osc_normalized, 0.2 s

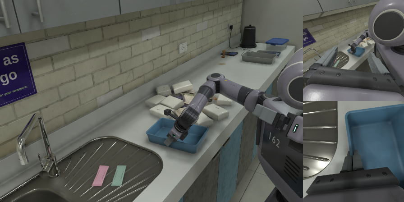R 429 -408 921, 38 -42 -83, -62 -77 10, 7. L 265 100 1297, 12 -99 -12, -91 -6 -42, 94. Camera 640 611 1613, -13 -90 -42, -99 16 -5

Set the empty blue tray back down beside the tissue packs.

[0.001, -0.003, -0.005, -0.011, -0.007, 0.000, 0.24, 0.000, 0.000, 0.000, 0.000, 0.000, 0.000, -1.00]
